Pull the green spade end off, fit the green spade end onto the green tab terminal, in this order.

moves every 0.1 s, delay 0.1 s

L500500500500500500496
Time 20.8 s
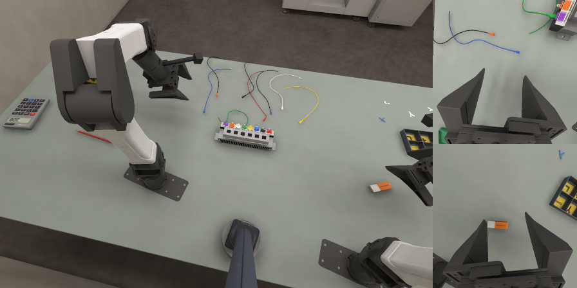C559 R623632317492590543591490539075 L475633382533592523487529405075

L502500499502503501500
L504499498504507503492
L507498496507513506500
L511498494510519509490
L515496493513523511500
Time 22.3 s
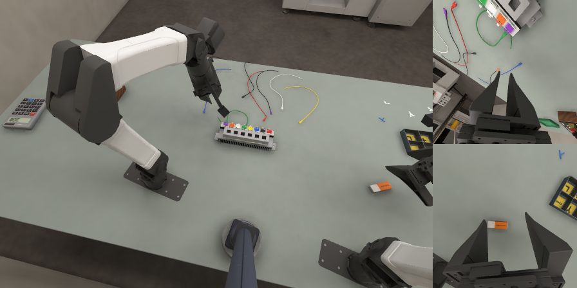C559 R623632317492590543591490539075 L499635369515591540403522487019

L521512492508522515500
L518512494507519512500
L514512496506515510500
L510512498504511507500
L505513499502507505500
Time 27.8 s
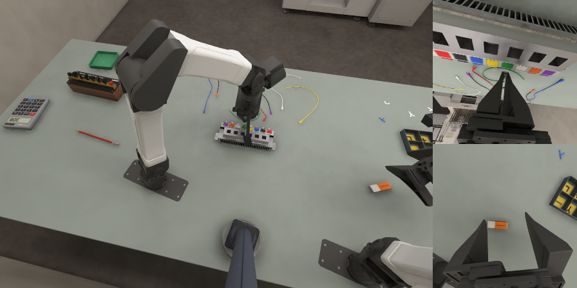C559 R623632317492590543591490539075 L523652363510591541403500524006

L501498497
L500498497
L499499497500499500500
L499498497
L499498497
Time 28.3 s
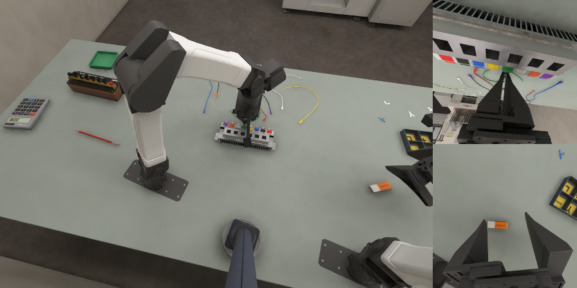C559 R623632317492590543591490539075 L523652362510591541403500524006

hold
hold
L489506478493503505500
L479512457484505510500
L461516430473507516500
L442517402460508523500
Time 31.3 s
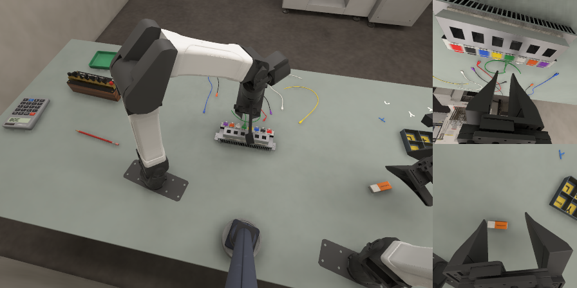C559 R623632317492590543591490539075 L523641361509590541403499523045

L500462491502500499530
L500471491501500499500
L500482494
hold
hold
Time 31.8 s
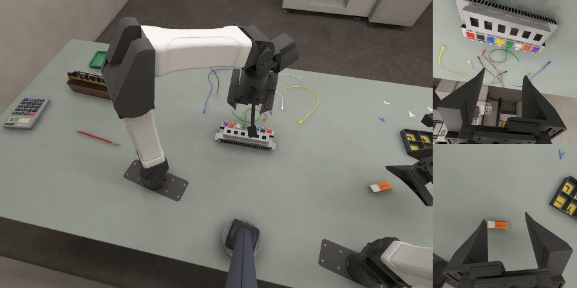C559 R623632317492590543591490539075 L522631358509590542403499523075

hold
hold
hold
hold
hold
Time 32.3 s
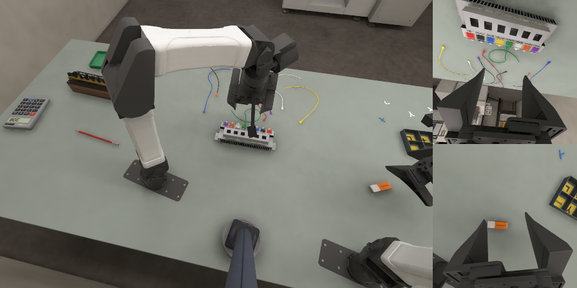C559 R623632317492590543591490539075 L522631358509590542403499523075

hold
hold
hold
hold
hold
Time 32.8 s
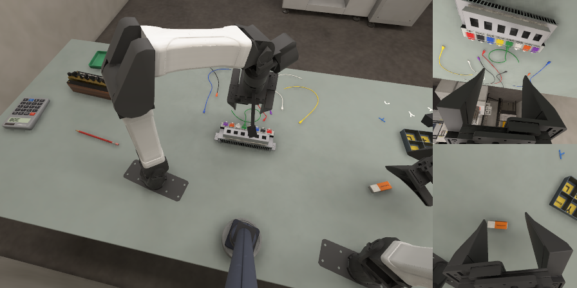C559 R623632317492590543591490539075 L522631358509590542403499523075

done
